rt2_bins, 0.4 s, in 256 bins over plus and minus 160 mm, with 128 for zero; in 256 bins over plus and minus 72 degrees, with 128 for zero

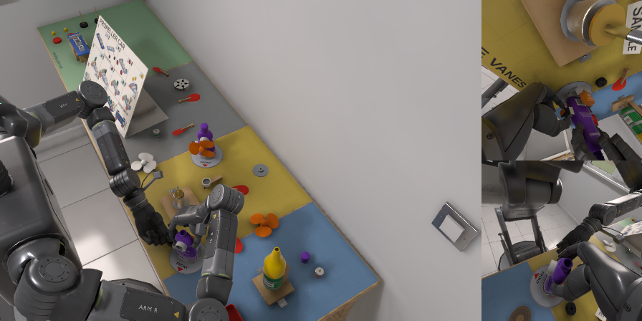R 337 -107 99, -22 -14 -97, -57 82 1, 42, tips 16 18 124, 24 76 125, 6 74 124, -10 43 56, -22 42 51. L 304 -64 57, 21 -98 -6, 6 -5 100, 11, tips 15 -28 124, 15 -65 125, 7 -43 72, -10 -41 63, -21 -39 57. Base. Camera 170 -694 1168, 33 55 -77, 86 -51 0

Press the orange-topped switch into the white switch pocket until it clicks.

0 128 128 128 128 128 128 183 127 128 128 128 128 128 129 128 129 128 128 128 128 128 128 122 138 131 127 129 128 226 128 128 128 128 128 128 127 128 129 128 128 128 128 128 129 128 128 128
